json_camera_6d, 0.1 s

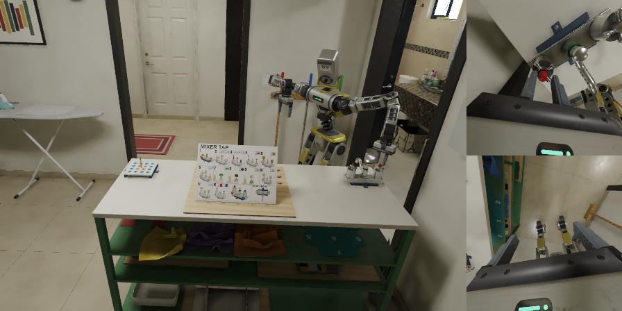R 363 -302 2142, -3 90 44, -42 -41 81, 110. L 861 42 1766, -3 90 44, -68 -34 65, 28. Base. Camera 927, 3 -90 -44
{"right": {"position": [0.363, -0.302, 2.142], "rotation": [-0.906, 0.161, -0.391, -0.421, -0.412, 0.808], "gripper": 0.110}, "left": {"position": [0.861, 0.042, 1.766], "rotation": [-0.736, 0.278, -0.618, -0.677, -0.344, 0.651], "gripper": 0.028}, "base": [0.000, 0.000, 0.000]}

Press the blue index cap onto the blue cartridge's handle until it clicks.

{"right": {"position": [0.362, -0.301, 2.142], "rotation": [-0.906, 0.161, -0.391, -0.421, -0.412, 0.808], "gripper": 0.110}, "left": {"position": [0.824, 0.033, 1.756], "rotation": [-0.736, 0.279, -0.617, -0.677, -0.345, 0.651], "gripper": 0.028}, "base": [0.000, 0.000, 0.000]}
